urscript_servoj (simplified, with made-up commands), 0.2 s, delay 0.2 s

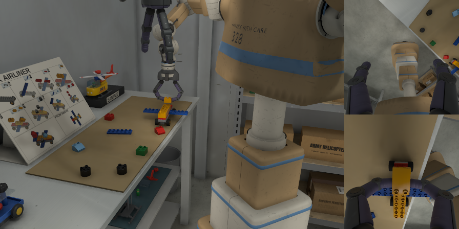R joints 73 102 -109 129 -58 -19 -34, 137 -481 870, 0 1 -100, -82 57 1, 26, tips 0 -22 129, 0 20 130. L joints 143 -13 -133 71 -51 65 -92, 407 45 1195, 0 0 -100, 0 -100 0, 126, tips 0 75 146, 0 -74 147. Torso joints 568. Base. Camera 684 723 1326, -40 -84 -36, -91 42 0
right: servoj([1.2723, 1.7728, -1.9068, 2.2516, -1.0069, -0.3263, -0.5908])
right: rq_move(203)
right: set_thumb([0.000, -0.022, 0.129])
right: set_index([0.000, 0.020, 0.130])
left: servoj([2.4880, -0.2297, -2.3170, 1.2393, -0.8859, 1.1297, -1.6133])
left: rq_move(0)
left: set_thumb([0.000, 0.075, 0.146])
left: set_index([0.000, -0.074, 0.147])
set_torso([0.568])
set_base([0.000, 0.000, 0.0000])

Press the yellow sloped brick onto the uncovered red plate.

right: servoj([1.2377, 1.7154, -1.9610, 2.2231, -0.9279, -0.3927, -0.5835])
right: rq_move(233)
right: set_thumb([0.000, -0.005, 0.120])
right: set_index([0.000, -0.006, 0.114])
set_base([0.000, 0.000, -0.0002])
